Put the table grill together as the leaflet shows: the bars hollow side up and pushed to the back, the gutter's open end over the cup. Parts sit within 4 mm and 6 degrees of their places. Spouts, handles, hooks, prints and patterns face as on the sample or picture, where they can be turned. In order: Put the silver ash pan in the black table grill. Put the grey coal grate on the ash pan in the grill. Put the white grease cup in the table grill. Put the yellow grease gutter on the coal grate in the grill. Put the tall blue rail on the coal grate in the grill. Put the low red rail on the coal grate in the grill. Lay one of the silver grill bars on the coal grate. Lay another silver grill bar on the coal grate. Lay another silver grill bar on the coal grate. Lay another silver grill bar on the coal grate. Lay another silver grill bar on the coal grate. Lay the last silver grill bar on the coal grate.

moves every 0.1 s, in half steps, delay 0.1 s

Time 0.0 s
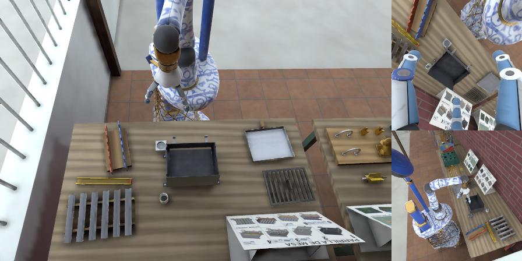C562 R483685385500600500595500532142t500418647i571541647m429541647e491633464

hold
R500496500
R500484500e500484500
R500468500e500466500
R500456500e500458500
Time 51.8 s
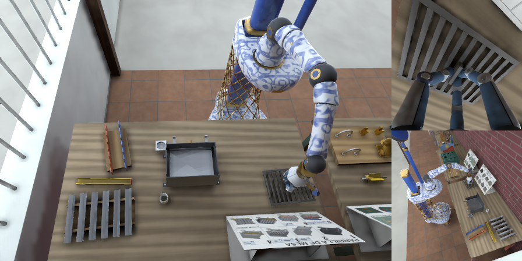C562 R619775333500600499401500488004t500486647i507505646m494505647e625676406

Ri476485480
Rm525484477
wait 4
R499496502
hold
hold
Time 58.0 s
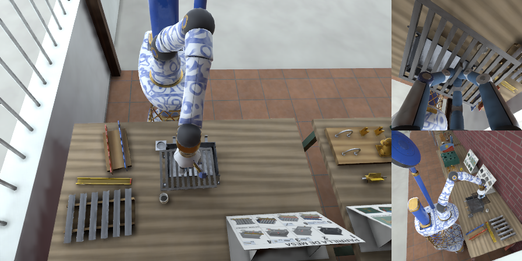C562 R499726332500600500400500491002t500487646i506505645m495505646e506627405

B504480500
B503487500
hold
hold
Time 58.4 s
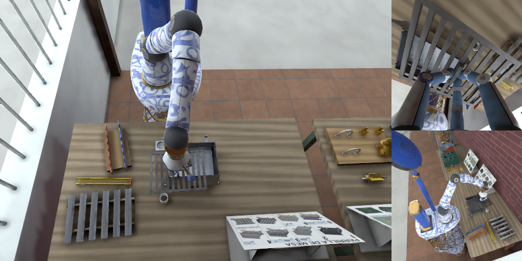C562 R491726330500600500400500491002t500487646i506505645m495505646e497627403

hold
hold
hold
R501486508
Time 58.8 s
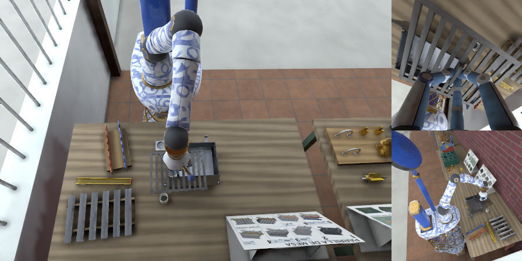C562 R491726330500600500400499491002t500487646i506505645m495505646e497627403

R505474519
R509472547500502500500
R513480574
R516506586500502500500
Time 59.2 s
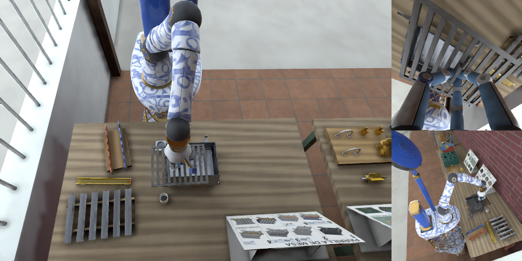C562 R493722337500600499400500492002t500487646i506505645m495505646e496623408

R514538582
R511566557501502498500
R507578531
R500572513
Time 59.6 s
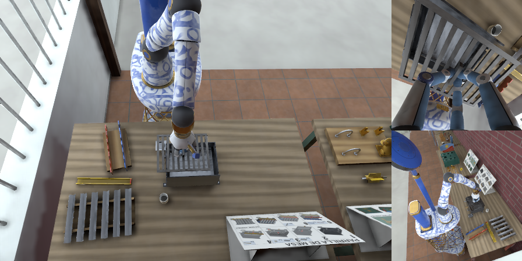C562 R496733352500600499400500493002t500487646i506505645m495505646e495619416

R499554504
R500534503
R500516500
R500506500
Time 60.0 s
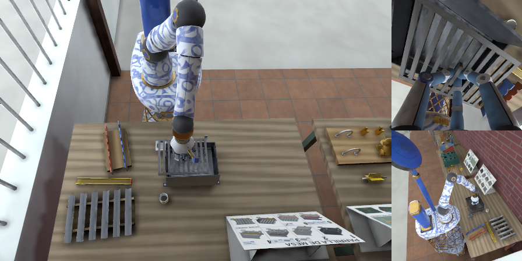C562 R496745353500600500400500493002t500487646i506505645m495505646e498623410

hold
hold
hold
hold
R512500497
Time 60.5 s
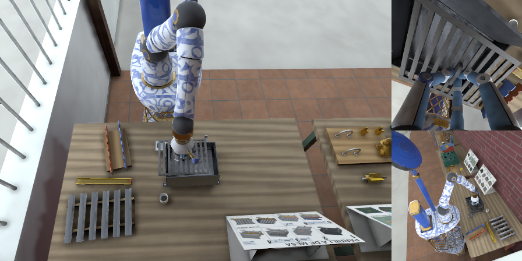C562 R496746353500600500400500493002t500487646i506505645m495505646e499624409

R525504494498500499500
R537508488498500496500
R541512489496502495500
R529522492498502496500
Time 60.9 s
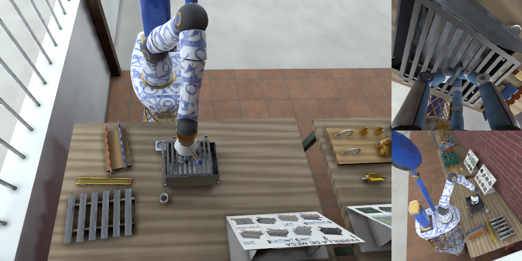C562 R501747351501600499400501493002t500487646i506505645m495505646e501626408

R514534495
R504540498
R502538501
R499528502498500499500
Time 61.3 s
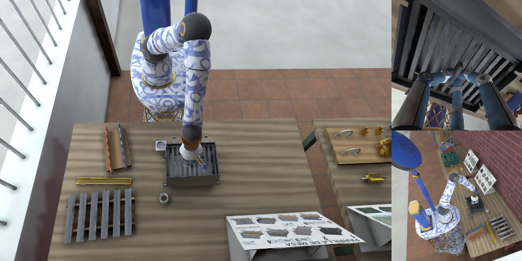C562 R505756350503600498400503494002t500487646i506505645m495505646e504631402

R499516502
R497504500
hold
hold
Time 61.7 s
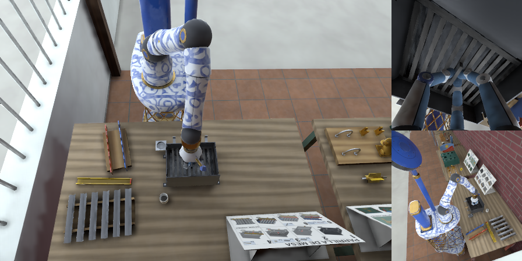C562 R505760350503600498400503494002t500487646i506505645m495505646e504633401

R500500500t500517490i481488486m520487484
Rt500506497i493496496m507495495
Rt500499500i501500500m499500500
Rt500499500i501501500m499500500
Rt500499500i501501500m499501500
Rt500498500i502501500m499501500
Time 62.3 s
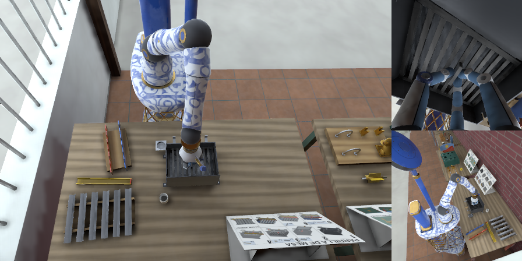C562 R505760350503600498400503494006t500485647i507506645m493506647e504633401

Rt500496500i505502500m495502500
Rt500495500i506502501m492503500
Rt500498500i506502501
Rt500501500
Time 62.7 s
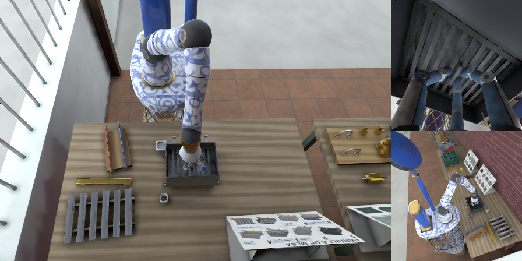C562 R505760350503600498400503494016t500480647i512508646m488508646e504633401

Rm498500500
Rm499500500
hold
Ri501500500
hold
R500498500t500497500i503501500m497501500
R499488502t500492500i507504500m492504500
R499474502t500487500i512507500m488507500
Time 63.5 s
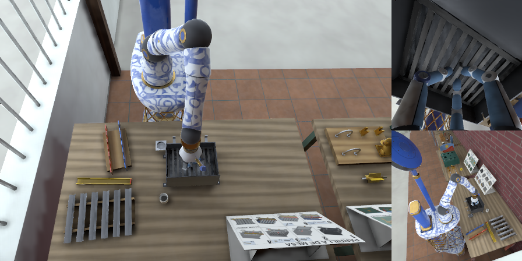C562 R505760350503600498400503494021t500481647i516509646m484509647e504633401

R499456502t500487500i512507500m488507500
R498438499
R497420498
R492408491500498500500
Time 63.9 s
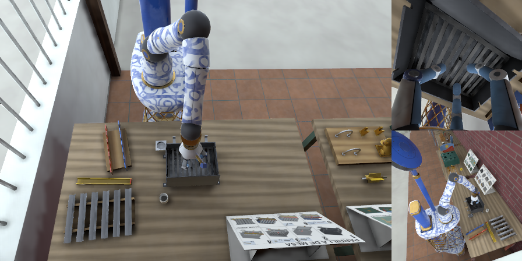C562 R505750350503600497400503494049t500467647i528516646m472516647e502628406

R475416468503490500500
R457436441507484498500
R443458423508482496500
R436478417505480496500
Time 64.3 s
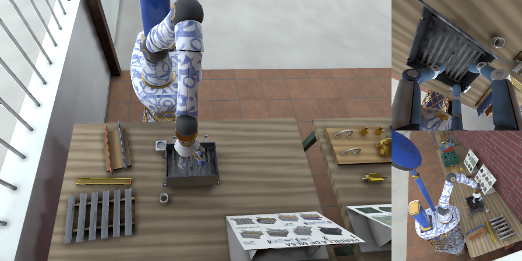C562 R500733344505600500401504488053t500466647i530517646m470517647e496623409

R436494417505478496500e480542428
R437510418505480496500
R443534423505482496500
R448558434504484498500
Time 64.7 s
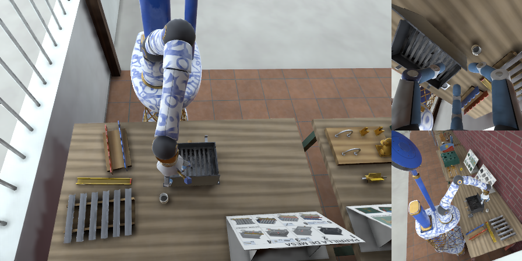C562 R486731326507600506404508473053t500466647i530517646m470517647e491631394

R463580453502488497500
R476596469500492497500
R486596482498496499500
R496588492
